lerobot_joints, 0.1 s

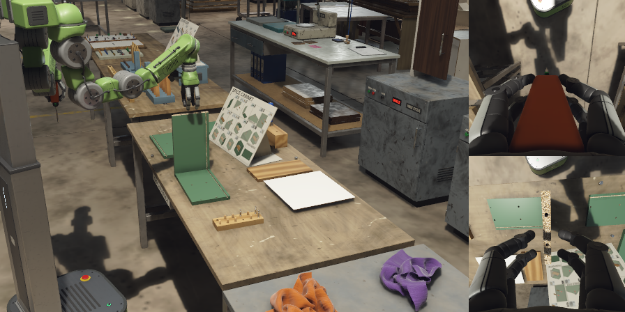R joints -1 13 68 38 105 164 35, 577 -190 322, 1 -1 -100, 33 94 0, 36, tips 19 -26 146, 18 26 146, -18 26 146, -18 -26 147. L joints 63 -16 69 65 107 162 20, 260 553 237, 0 0 -100, -92 40 0, 35, tips 19 25 145, 18 -26 146, -18 -25 146, -18 26 146. Torso joints 830. Base. Camera -612 -1996 988, 57 72 -39, 79 -62 0
{"right_j1.pos": -0.8, "right_j2.pos": 12.5, "right_j3.pos": 67.9, "right_j4.pos": 38.2, "right_j5.pos": 105.0, "right_j6.pos": 164.4, "right_j7.pos": 35.3, "right_grip.pos": 29, "right_thumb_x.pos": 18.8, "right_thumb_y.pos": -25.8, "right_thumb_z.pos": 146.3, "right_index_x.pos": 18.4, "right_index_y.pos": 26.2, "right_index_z.pos": 146.4, "right_middle_x.pos": -18.4, "right_middle_y.pos": 25.9, "right_middle_z.pos": 146.4, "right_ring_x.pos": -18.4, "right_ring_y.pos": -25.8, "right_ring_z.pos": 146.6, "left_j1.pos": 63.1, "left_j2.pos": -15.9, "left_j3.pos": 68.5, "left_j4.pos": 65.0, "left_j5.pos": 107.2, "left_j6.pos": 162.3, "left_j7.pos": 20.4, "left_grip.pos": 28, "left_thumb_x.pos": 19.5, "left_thumb_y.pos": 24.8, "left_thumb_z.pos": 145.3, "left_index_x.pos": 18.4, "left_index_y.pos": -26.1, "left_index_z.pos": 145.8, "left_middle_x.pos": -18.4, "left_middle_y.pos": -25.0, "left_middle_z.pos": 145.7, "left_ring_x.pos": -18.4, "left_ring_y.pos": 25.6, "left_ring_z.pos": 146.0, "t1.pos": 829.8, "forward.pos": 0.0, "left.pos": 0.0, "turn_left.pos": 0.0}

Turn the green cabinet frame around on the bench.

{"right_j1.pos": -1.2, "right_j2.pos": 12.2, "right_j3.pos": 68.3, "right_j4.pos": 38.0, "right_j5.pos": 104.9, "right_j6.pos": 164.8, "right_j7.pos": 35.3, "right_grip.pos": 29, "right_thumb_x.pos": 18.9, "right_thumb_y.pos": -25.8, "right_thumb_z.pos": 146.3, "right_index_x.pos": 18.4, "right_index_y.pos": 26.4, "right_index_z.pos": 146.4, "right_middle_x.pos": -18.4, "right_middle_y.pos": 25.9, "right_middle_z.pos": 146.4, "right_ring_x.pos": -18.4, "right_ring_y.pos": -26.3, "right_ring_z.pos": 146.1, "left_j1.pos": 63.1, "left_j2.pos": -16.1, "left_j3.pos": 68.9, "left_j4.pos": 64.9, "left_j5.pos": 107.0, "left_j6.pos": 162.4, "left_j7.pos": 20.3, "left_grip.pos": 16, "left_thumb_x.pos": 18.4, "left_thumb_y.pos": -7.1, "left_thumb_z.pos": 130.3, "left_index_x.pos": 17.4, "left_index_y.pos": 16.9, "left_index_z.pos": 123.8, "left_middle_x.pos": -19.4, "left_middle_y.pos": 18.0, "left_middle_z.pos": 122.6, "left_ring_x.pos": -19.4, "left_ring_y.pos": -17.3, "left_ring_z.pos": 124.0, "t1.pos": 829.9, "forward.pos": 0.1, "left.pos": -0.2, "turn_left.pos": 0.0}
